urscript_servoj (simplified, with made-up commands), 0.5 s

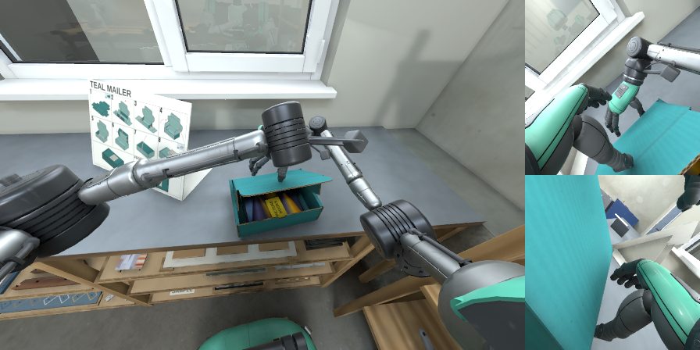R joints 53 21 -20 63 86 -92 -81, 574 -129 827, 1 35 -94, -7 93 35, 80, tips 15 -1 124, 21 93 126, 4 94 125, -13 95 122, -27 96 107. L joints 83 7 -75 108 27 -96 73, 475 -137 974, 24 -6 -97, -94 22 -25, 96, tips 15 7 123, 21 -106 124, 4 -106 125, -12 -107 122, -28 -104 102. Torso joints 207. Base. Head -12 36. Camera 159 -18 1257, 68 -16 -72, -20 -98 3
right: servoj([0.9229, 0.3719, -0.3458, 1.0968, 1.5085, -1.6058, -1.4216])
right: rq_move(43)
right: set_thumb([0.015, -0.001, 0.124])
right: set_index([0.021, 0.093, 0.126])
right: set_middle([0.004, 0.094, 0.125])
right: set_ring([-0.013, 0.095, 0.122])
right: set_little([-0.027, 0.096, 0.107])
left: servoj([1.4535, 0.1262, -1.3061, 1.8886, 0.4664, -1.6677, 1.2711])
left: rq_move(0)
left: set_thumb([0.015, 0.007, 0.123])
left: set_index([0.021, -0.106, 0.124])
left: set_middle([0.004, -0.106, 0.125])
left: set_ring([-0.012, -0.107, 0.122])
left: set_little([-0.028, -0.104, 0.102])
set_torso([0.207])
set_base([0.000, 0.000, 0.0000])
set_head([-0.2019, 0.6335])

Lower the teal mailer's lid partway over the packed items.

right: rq_move(42)
right: set_ring([-0.013, 0.094, 0.122])
right: set_little([-0.027, 0.095, 0.107])
left: servoj([1.4500, 0.1332, -1.3016, 1.8464, 0.4618, -1.6233, 1.2454])
left: set_thumb([0.016, 0.008, 0.123])
left: set_little([-0.028, -0.105, 0.102])
set_base([0.000, 0.000, 0.0002])
